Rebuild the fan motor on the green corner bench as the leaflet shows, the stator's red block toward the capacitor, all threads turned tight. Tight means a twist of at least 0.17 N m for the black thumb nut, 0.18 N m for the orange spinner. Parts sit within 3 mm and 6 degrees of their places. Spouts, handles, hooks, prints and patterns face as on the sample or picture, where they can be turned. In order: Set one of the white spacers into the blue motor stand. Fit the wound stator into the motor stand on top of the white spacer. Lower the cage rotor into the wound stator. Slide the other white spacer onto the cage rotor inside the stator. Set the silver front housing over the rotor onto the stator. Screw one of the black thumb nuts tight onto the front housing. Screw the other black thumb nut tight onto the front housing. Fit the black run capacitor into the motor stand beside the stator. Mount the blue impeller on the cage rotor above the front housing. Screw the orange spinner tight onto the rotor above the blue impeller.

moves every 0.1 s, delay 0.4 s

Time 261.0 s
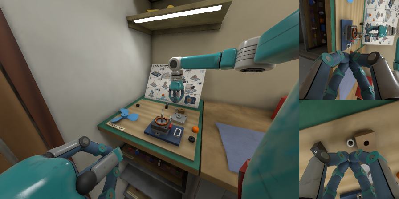C524 R537562385507600495503494400005t500490621i508500621m500509621r492500621e585500337 L482539277522547586446433551003t500508622i507500622m500492623r493500622e430550184 E456524

R476487459t500505500i495500500m500494500r505500500
R484493473t500505499i494500499m500494499
R494497490t500505498i494500497m500493497r506500497
R500499499500500501500t500507496i491500495m500491495r508500495
hold
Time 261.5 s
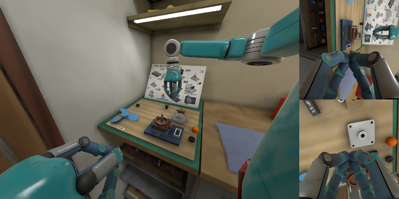C524 R526547366507600495503494400004t500492624i508500624m500509624r492500623e588496337 L482539277522547586446433551003t500508622i507500622m500492623r493500622e430550184 E456524

Ri492500496r508500496
Rt500506497
Rt500501500i499500500m500498499r500500501
Rt500481506i526500506m500518505r477500506
Rt500455505i559500502m500542505r437500501
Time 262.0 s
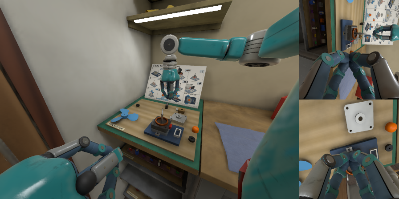C524 R522545359506600495504494400000t500493624i507500624m500507624r493500624e587496337 L482539277522547586446433551003t500508622i507500622m500492623r493500622e430550184 E456524

R500499499t500446501i581500487m500556501r420500488
Rt500453495m500552495r432500480
Ri539500482r463500483
Rt500485495i516500489r486500490
Ri508500494r494500495
Rt500499499i507500495m500501499r493500494
